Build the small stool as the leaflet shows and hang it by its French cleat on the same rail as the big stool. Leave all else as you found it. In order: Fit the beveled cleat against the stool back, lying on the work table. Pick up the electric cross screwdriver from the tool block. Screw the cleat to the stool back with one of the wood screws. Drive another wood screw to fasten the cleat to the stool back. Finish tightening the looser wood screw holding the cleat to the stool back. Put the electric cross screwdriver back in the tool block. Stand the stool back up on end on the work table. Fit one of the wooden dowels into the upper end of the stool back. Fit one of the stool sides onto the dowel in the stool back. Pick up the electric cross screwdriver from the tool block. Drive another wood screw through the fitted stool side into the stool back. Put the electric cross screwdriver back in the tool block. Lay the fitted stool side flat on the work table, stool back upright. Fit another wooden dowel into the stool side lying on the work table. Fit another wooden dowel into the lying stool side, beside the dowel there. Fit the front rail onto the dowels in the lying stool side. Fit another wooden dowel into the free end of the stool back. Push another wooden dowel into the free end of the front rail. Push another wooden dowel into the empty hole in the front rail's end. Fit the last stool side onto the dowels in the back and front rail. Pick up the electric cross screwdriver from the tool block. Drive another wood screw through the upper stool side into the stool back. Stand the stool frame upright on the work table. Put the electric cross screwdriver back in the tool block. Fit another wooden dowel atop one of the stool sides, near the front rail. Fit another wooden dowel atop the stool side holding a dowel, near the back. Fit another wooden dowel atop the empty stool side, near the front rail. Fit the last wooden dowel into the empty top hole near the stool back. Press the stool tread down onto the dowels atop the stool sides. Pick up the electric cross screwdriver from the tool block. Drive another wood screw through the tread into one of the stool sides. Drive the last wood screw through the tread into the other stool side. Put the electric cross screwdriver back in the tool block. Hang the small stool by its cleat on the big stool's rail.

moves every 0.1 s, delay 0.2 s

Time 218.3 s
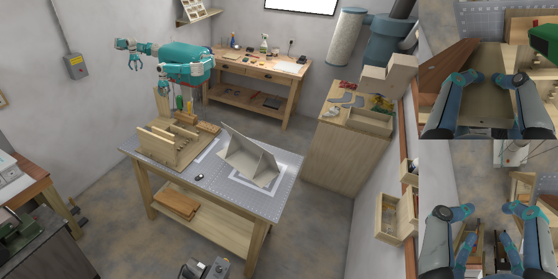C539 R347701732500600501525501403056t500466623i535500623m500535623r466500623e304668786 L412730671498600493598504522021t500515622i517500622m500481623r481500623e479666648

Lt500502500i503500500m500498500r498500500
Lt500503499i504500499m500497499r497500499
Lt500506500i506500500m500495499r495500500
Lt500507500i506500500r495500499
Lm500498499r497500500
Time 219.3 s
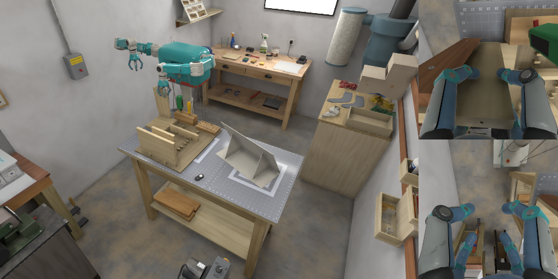C539 R347701732500600501525501403056t500466623i535500623m500535623r466500623e304668786 L412730671498600493598504522038t500526623i526500623m500474623r474500623e479666648

L502470503r501500500
L505464502t500498499i496500499m500505498r505500498
L510463501t500490497i485500495m500516494r516500494
L521470495t500482492i475500487m500527487r527500486
L535482488501500500500t500478488i470500481m500530481r531500480
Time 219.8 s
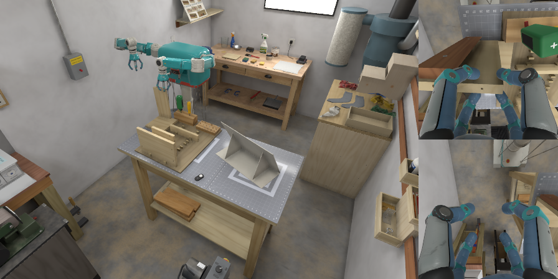C539 R347701732500600501525501403056t500466623i535500623m500535623r466500623e304668786 L413717672497600493597504522035t500524622i524500622m500476622r476500622e481660649

L546492482t500489495i485500493m500515493r515500493e550497495
L553497478t500512507i516500509m500485508r484500509e557499498
L555498478501500499500m500485509r483500509e560501502
L555499478i513500506m500488506r487500506
L553502479501500499500t500503502i505500503r494500503
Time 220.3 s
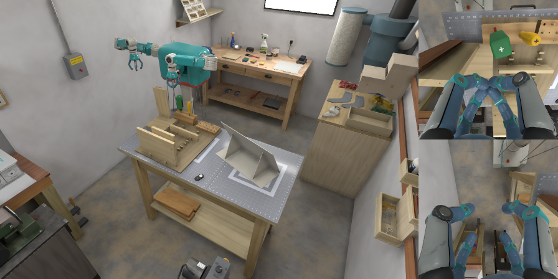C539 R347701732500600501525501403056t500466623i535500623m500535623r466500623e304668787 L435710663497600494597504522013t500514620i511500619m500488619r489500619e503656647

L550506480501499499500t500501501i502500501m500500501r499500501
L545513481501499499500t500498499i497500499m500504499r503500499
L539522483501500499500t500491497i488500495m500513495r513500495
L533531487501500499500t500497499i496500498m500505498r505500498
L528539489t500492497i489500495m500511495r511500495
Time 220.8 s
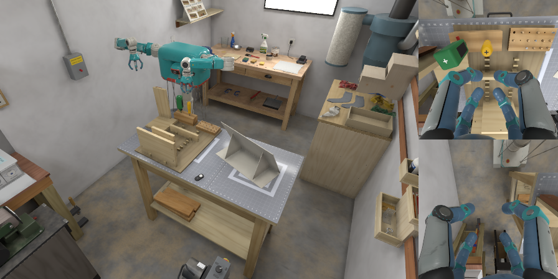C539 R347701732500600501525501403056t500466623i535500623m500535623r466500623e304668787 L462715652499600496597502523024t500519622i519500622m500482623r482500622e533660654

L524547490501500499500t500501501i502500501m500498501r498500501
L520552491t500496499i495500499m500505498r505500498e511515503
L519554492501499500500t500502501i504500502m500497502r497500502
L518554493t500496498i495500498m500505498r505500498
L518550494t500504503i506500504m500493504r493500504
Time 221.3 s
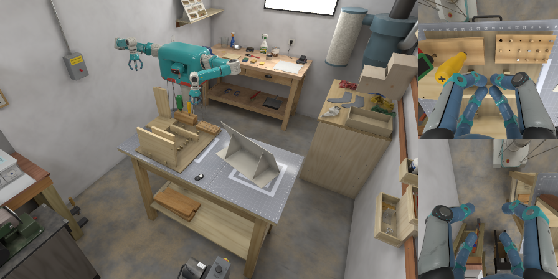C539 R347701732500600501525501403056t500466623i535500623m500535623r466500623e304668787 L475739647500600499597501522009t500513621i511500620m500490619r490500619e545667658

L516544494500500499500
L511533496t500504502i506500503m500493503
L507521498500500500500
L504509499
L502502500
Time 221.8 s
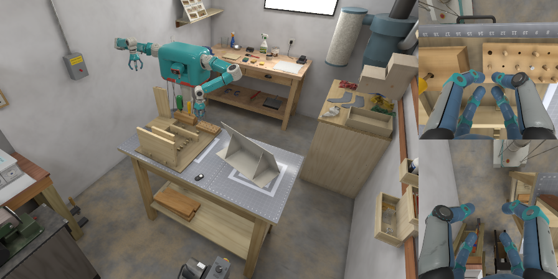C539 R347701732500600501525501403056t500466623i535500623m500535623r466500623e304668787 L483763644500600500597500523018t500516623i516500623m500484623r484500623e547677658

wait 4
L500499500
hold
hold
L500500500
L500505500
L500513501
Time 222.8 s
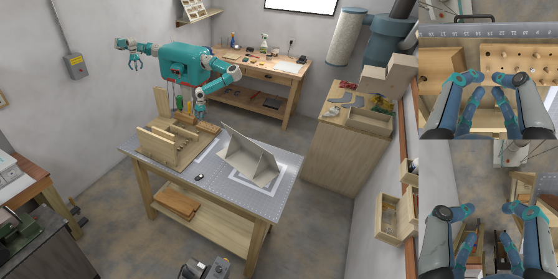C539 R347701732499600501525501403056t500466623i535500623m500535623r466500623e304668787 L484765643500600500597500523019t500516623i517500623m500484623r484500623e547678658

L500520501
L500524500
L500520500
L500514501500500500500e494506496
hold
